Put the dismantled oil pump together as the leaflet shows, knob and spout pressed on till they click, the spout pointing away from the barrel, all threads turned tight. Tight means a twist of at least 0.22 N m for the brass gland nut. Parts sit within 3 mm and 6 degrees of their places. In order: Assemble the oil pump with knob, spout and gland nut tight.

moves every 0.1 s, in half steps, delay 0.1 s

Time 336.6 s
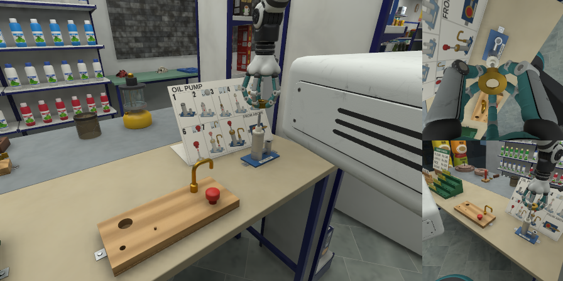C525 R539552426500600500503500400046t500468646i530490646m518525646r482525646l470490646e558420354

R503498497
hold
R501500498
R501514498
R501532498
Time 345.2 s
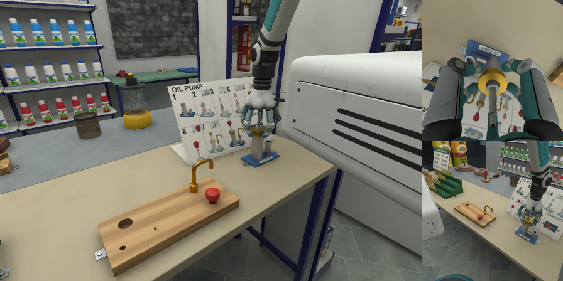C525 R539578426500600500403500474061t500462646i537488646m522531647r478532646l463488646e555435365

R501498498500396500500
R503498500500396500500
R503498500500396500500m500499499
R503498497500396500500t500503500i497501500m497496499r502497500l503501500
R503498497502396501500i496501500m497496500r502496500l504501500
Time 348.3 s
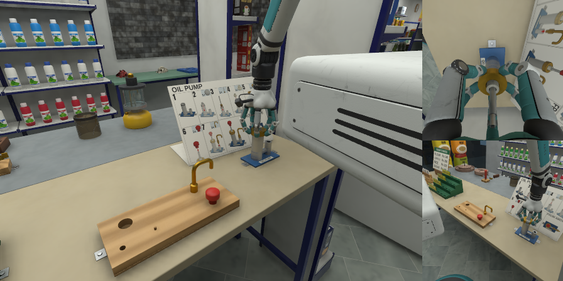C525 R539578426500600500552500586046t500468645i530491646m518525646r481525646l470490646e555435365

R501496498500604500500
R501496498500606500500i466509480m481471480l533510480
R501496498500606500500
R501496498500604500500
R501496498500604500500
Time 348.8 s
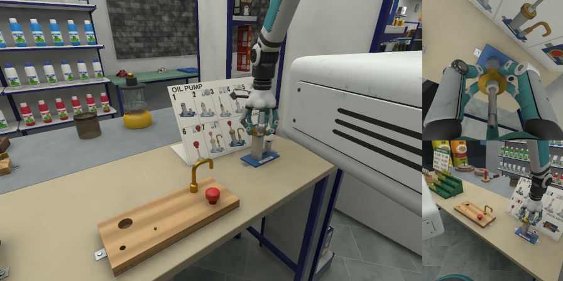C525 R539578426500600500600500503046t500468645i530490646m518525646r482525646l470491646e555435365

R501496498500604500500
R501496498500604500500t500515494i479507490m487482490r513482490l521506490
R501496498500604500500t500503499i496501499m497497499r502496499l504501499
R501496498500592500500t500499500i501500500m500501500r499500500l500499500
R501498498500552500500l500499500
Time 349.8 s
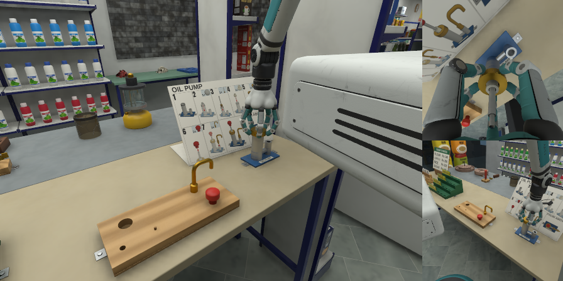C525 R539578426500600500546500411054t500464645i533489646m521528646r480528646l466490646e555435365

R503498500500486500500m501502500r498502500l498499500
R503498500500448500500t500499501i502500500m501502500
R503498497500412500500r499502500
R503498497500398500500t500498501
R501498498500396500500l499499500
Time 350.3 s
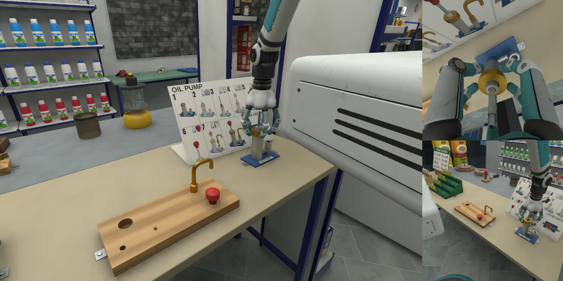C525 R539578426500600500581500441060t500462646i536489646m522530646r478531646l464489646e555435365

R501500498500396500500m500501500
R501500498500396500500
R501498498500396500500r499500500
R501498498499396502500
R503498497499396502500
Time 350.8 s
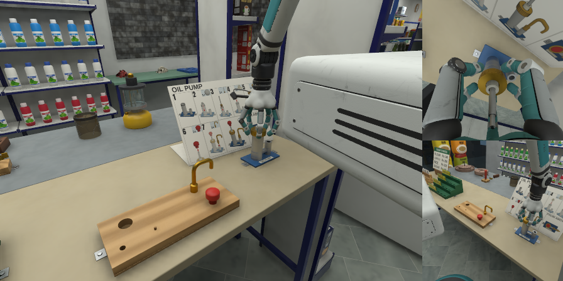C525 R539578426501600500593500536061t500461646i536489646m522531646r477531646l463488646e555435365

R504498498502396501500
R503498500502396501500
R501498498500396500500
R501498498500396500500
R501498498500396500500
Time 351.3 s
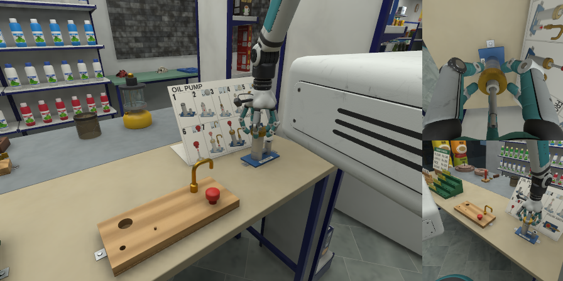C525 R539578426500600500521500598061t500461646i536489646m522531646r477531646l463488646e555435365

R503498500500396500500
R501498498500396500500
R501498498500396500500
R501498498500396500500
R501498498500396500500
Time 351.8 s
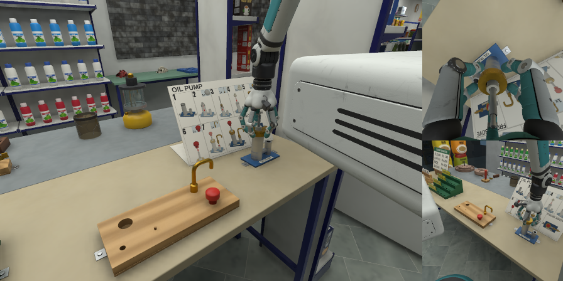C525 R539578426500600500430500571061t500461646i536489646m522531646r477531646l463488646e555435365

R501498498500396500500
R501498498500396500500
R503498497500396500500
R503498497500396500500
R503498500500396500500
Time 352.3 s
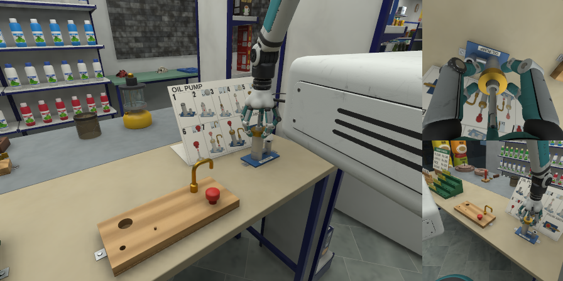C525 R539578426500600500402500480061t500461646i536489646m522531646r477531646l463488646e555435365

R503498500502396501500
R501498498502396501500
R501498498500396500500t500501500r501500500
R501498498500396500500t500505500i496501500m498497500r503497500l503501500
R501498498500398500500
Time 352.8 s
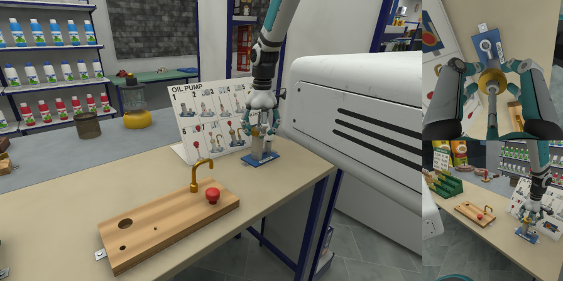C525 R539578426500600500463500407061t500462646i536489646m522531646r477531646l463488646e555435365

R501498498500432500500t500505500r502496500l503501500
R501498498500474500500t500505500i496501500m498497500r502496500l504501500
Rt500505500r502496500
Rt500499500i496501501m498497501r500500501l503501501
Ri501499500m501501500r500501500l504501500
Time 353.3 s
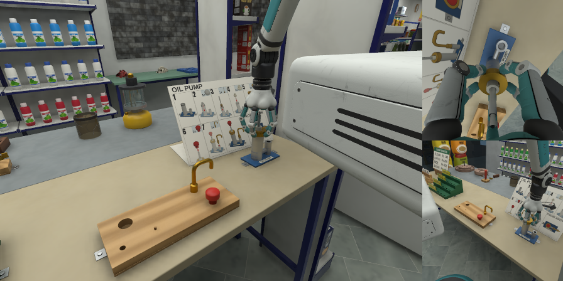C525 R539578426500600500503500400052t500467647i532490647m520528647r480528647l468489647e555435365

Rt500506498i496501498m498496498r504495498l504502498
R501500498500516500500t500517494i481506491m489484492r513483491l518506492
R504500498500556500500t500525488i469510483m481474484r519473483l529510483
R503498497500590500500t500528485i465511479m478471479r521470478l533511479
R503498497500602500500i467511480m479472480l533510480
R503498497500604500500r520470479
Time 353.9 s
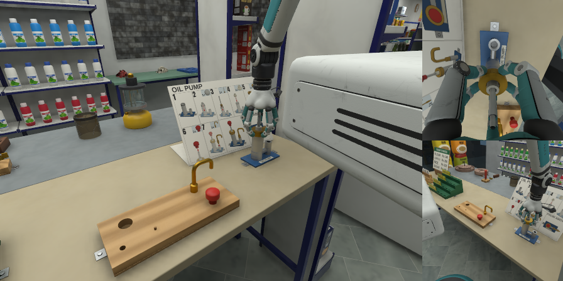C525 R539578426500600500456500410047t500469646i529490646m519526646r482526646l470490645e555435365

R501498498500604500500
R501498498500604500500
R501498498500606500500
R501498498500606500500
R501498498500604500500
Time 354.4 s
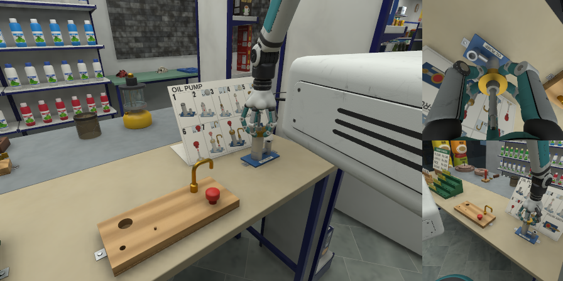C525 R539578426500600500401500488047t500470646i530490646m519526646r482526646l470490645e555435365

R501498498500604500500
R501498498500604500500
R501498498500604500500
R500498500500604500500
R500498500500604500500
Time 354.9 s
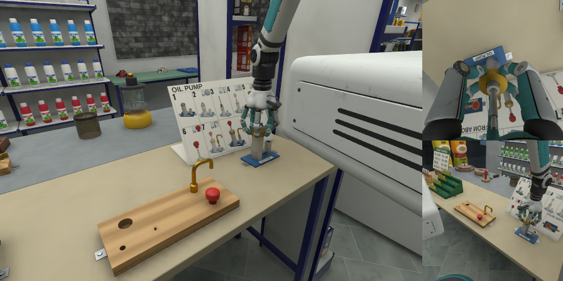C525 R539578426500600499435500576047t500470646i530490646m519526646r482526646l470490645e555435365

R500498500501604498500
R500498500501604498500i467512480m478473481r519469479l532511481
R503498500500604500500
R503498500502604501500
R503498500500604500500
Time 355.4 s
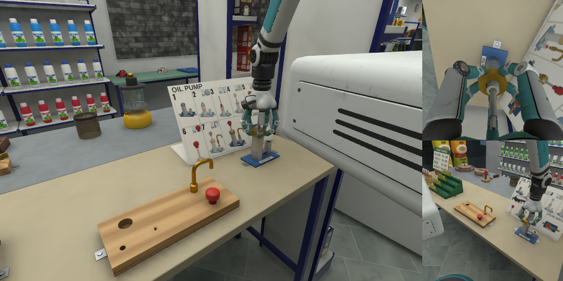C525 R539579426500600500528500596047t500469646i529491646m518526645r481526646l470490645e555435365

R503498500500604500500
R503498500500604500500
R503498500500604500500
R504498498500604500500
R504498498500604500500
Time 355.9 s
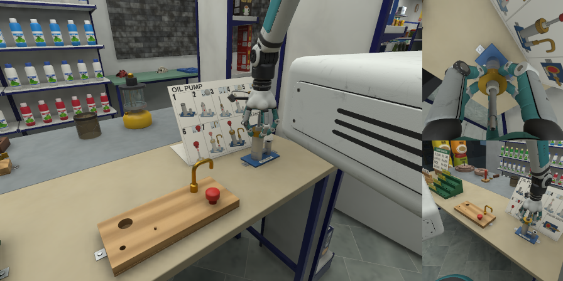C525 R539579426500600500596500529047t500470646i529491646m518526645r481526646l470489646e555436365

R504498498500604500500i468510481m480472481r521470479l532513481
R504498498500604500500
R503498497500606500500t500521490i475508487m484478487r516476486l525510487
R503498497500606500500t500507498i491503497m494492497r506491497l509503497
R503498497500598500500t500499500i500501500m499500500r499500500l500499500
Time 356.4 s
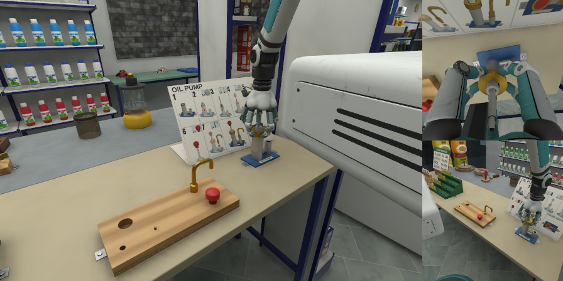C525 R539579426500600500576500435047t500469646i529490646m518526646r481526646l470490646e555435365

R503498497500564500500m500501500
R501498498500524500500t500500499i500501499r499500499l500500499
Rt500500499i500500499m500501499r500500499l500500499
Rt500498500i502500500m501502500r499502500l498500500
Rt500494500i505499500m503505500r497504500l495499500
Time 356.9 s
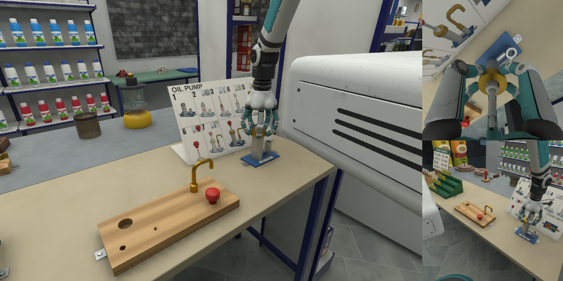C525 R539579426500600500547500412053t500466646i532490646m520528646r479528646l467488646e555435365

Ri506498500m503504500r497504500l495499500
Ri504498500m502502500r499502500
R503498500500480500500t500499500l499500500
R503498500500440500500
R503500497500408500500
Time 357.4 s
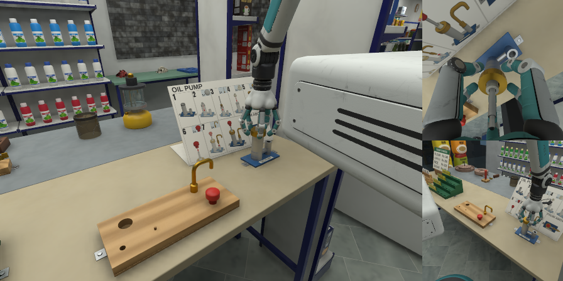C525 R539578426500600500564500423062t500461647i537488646m522532646r477531646l463488646e555435365

R503500497500398500500
R501498498500396500500
R501498498500396500500
R501498498500396500500m500500501l500500501
R501498498500396500500
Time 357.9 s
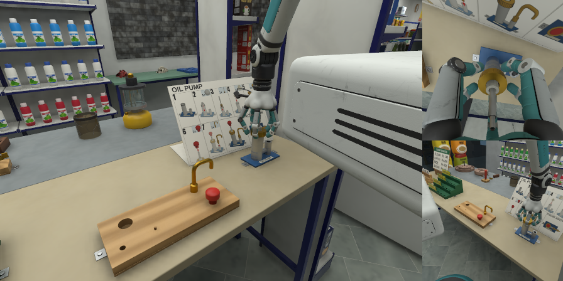C525 R539579426500600500599500511062t500461647i537488646m523532646r477531646l463488646e555435365

R503498500499398502500
R503498500499398502500
R501498498502396501500
R501498498502396501500
R501498498500396500500
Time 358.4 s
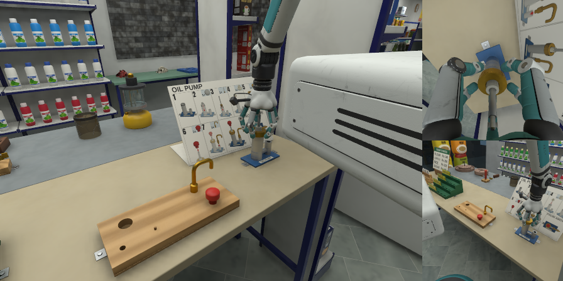C525 R539579426500600500546500589062t500461647i537488646m523532647r477531646l463488647e555435365

R501498498500396500500
R501498498500398500500m500499500l501501500
R504498498500398500500t500504500i497501501m497496500r502497501l504502500
R503498497500396500500t500505500m497495500l505502500
R501498498500424500500t500505500i496501500m497495500r503496500l505502500
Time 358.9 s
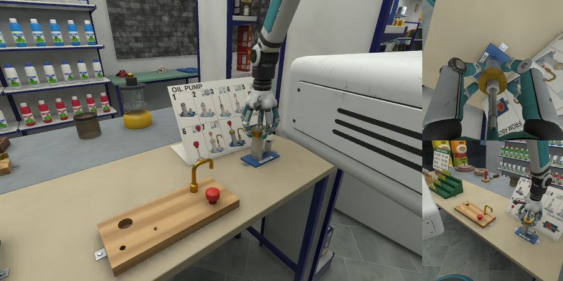C525 R539579426500600500451500587056t500464647i536488647m521529647r478529647l466489647e555435365

R501498498500466500500t500505500i495502500m497495500r504495500l505502500
Rt500505500i495502500m498498500r504495500l505502500
Rt500499500i495502500m500499500r502498500l501500500
Rt500506498i492503497m494491496r506492496l509503496
R501500498500524500500t500517492i478507489m485479488r514481488l523507488
R501500498500560500500t500526487i467510480m479470479r521471479l534511479
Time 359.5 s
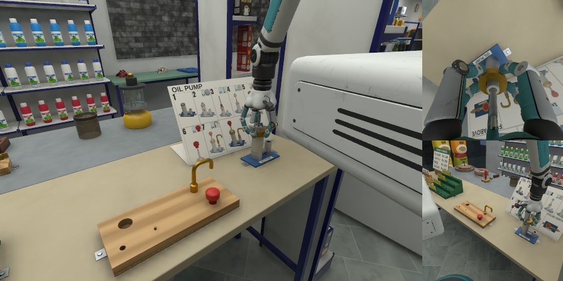C525 R539578426500600500441500581049t500467647i531490647m519526647r481526647l469490647e555435365

R501498498500584500500t500527486i465512478m478469477r522470478l536511478
R501498498500590500500r521470478
R501496498500590500500i466512479
R501496498500590500500
R501496498500586500500
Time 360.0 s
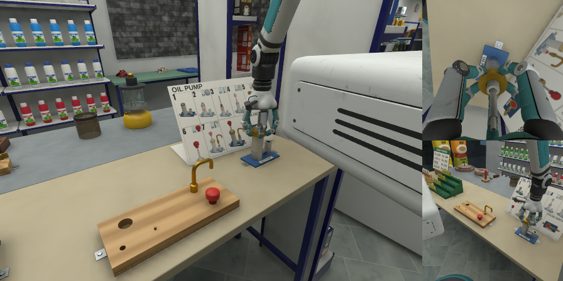C525 R539579426500600500515500599046t500469646i530490646m518526646r482525646l471491646e555436365

R501496498500582500500
R501496498500574500500
R501496498500562500500
R501496498500550500500
R501496498501542498500
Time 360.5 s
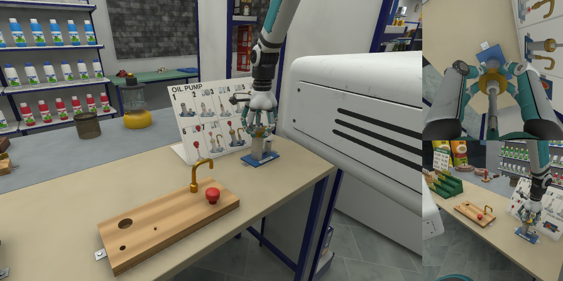C525 R539579426500600499575501566046t500469646i530490646m518526646r482525646l471491646e555436365

R501496498501538498500
R503496500500536500500
R503496500500534500500i467513479
R503496500500534500500
R501496498500534500500
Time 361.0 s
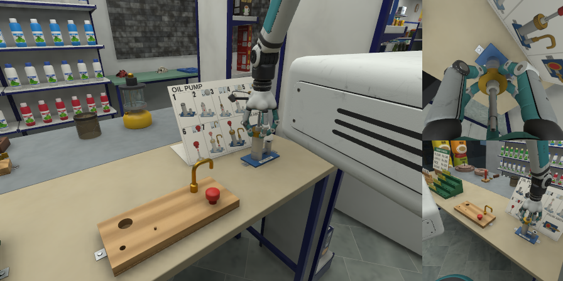C525 R539579426500600500593500537046t500469646i530489646m519525646r482525646l471491646e555436365

R502496501500534500500
R502496501500536500500i466514478r519469478l535508479
R502496501500536500500
R502496501500530500500
R501498498500498500500i467515479m475471478r517468479l535506480
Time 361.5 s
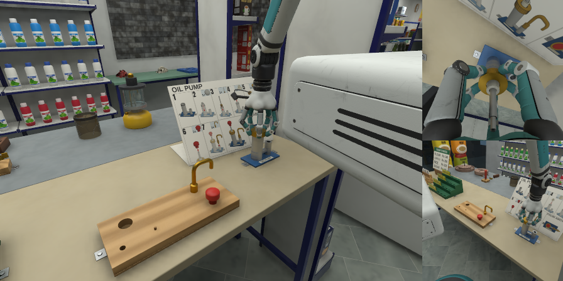C525 R539579426500600500600500507047t500469646i530489646m521524646r485527646l471493646e555436365

Ri468517478m474472477r516467478l536503479
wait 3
Rt500522489i471512483m478475482r516473483l531506483
Rt500510496i487505494m490489494r507487494l514502494
Rt500499500i500499500m500499500r500499500l500500501
Rm500501500r499500500l500499500
Ri500501500l500499500
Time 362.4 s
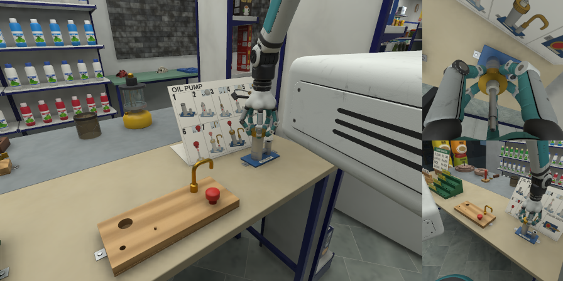C525 R539579426500600500599500510051t500466646i532489646m521526647r482528647l468492647e555436365

Rt500500499i500501500m500500499r500500499
Rt500498499i501500499m501501499r499501499l499499499
Rt500494500i505498500m503505500r496505500l494497499
R503498500t500494501i507498500m503507500r494506500l492496500
Ri505498500m502505500r496503500l495497500
Rt500499500i502499500m500502500
hold
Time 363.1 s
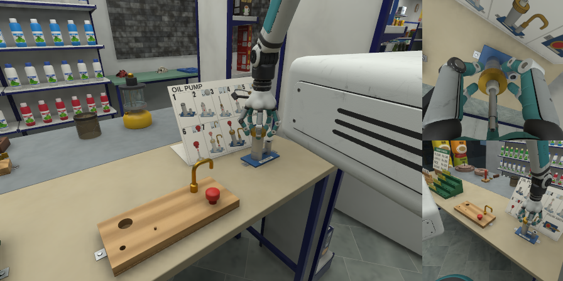C525 R539579426500600500599500510064t500460646i538488646m524533646r477533646l462488646e555436365

Ri499500500
hold
R503496497
R503484497
R501466498
R501442498
R501424498
R501416498
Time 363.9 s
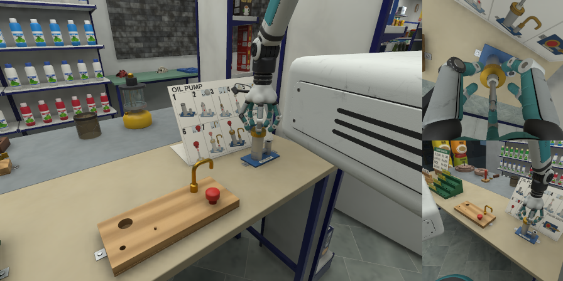C525 R539570426500600500599500510064t500460646i538488646m524533646r477533646l462488646e556428360

R501416498
R493430486500494500500
R484448470500488500500m500499500
R469474444500480500500t500504500i496501500m498496500r502497500l504501500
R453496423500472500500m497496500r502496500
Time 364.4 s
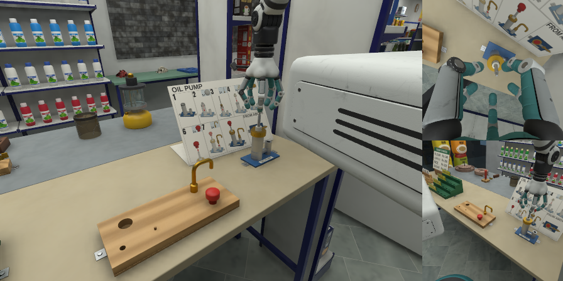C525 R536552421500600500599500516063t500460646i538488646m524532646r477533646l462488646e556417350

R447512412497470500500t500504500i496501500l504501500
R446520409499468502500t500504499i494502498m496494498r503495498l506502498
R448528410500468500500t500500501i500500501m499500500r500500501l500500501
R449532412500468500500t500502499i497501499m498497499r502497499l503501499
R448534413499468502500t500499501i502500501m501502501r499501501l499500501
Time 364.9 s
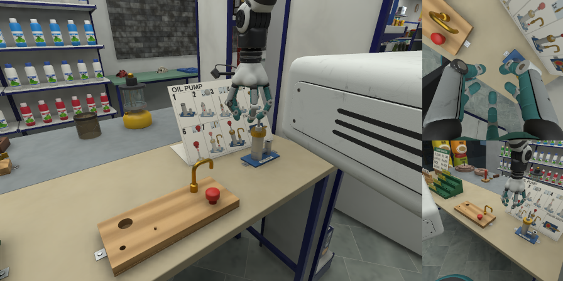C525 R521557397501600500590499545052t500465646i533489646m520527646r480528646l467489646e548413342

R450534414499468502500i501500501
R450538414499468502500r499501501
R451540416499470502500
R453544417499476502500
R453550420500482503500
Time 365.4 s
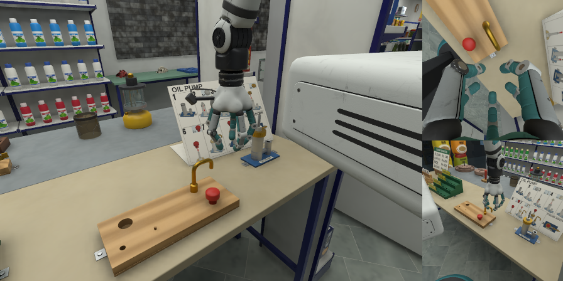C525 R507568374501600500573500569054t500465647i534489647m520528646r479528647l467489646e535416337

R461552432500490503500
R472550447
R485542469
R495530485500500500500
R500516494
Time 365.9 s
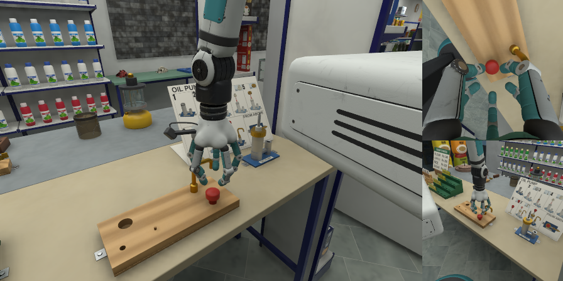C525 R498581360500600500568500573054t500465647i534489647m520528647r479528647l467489646e524423337

hold
hold
R500512500
R499528502
R499540502
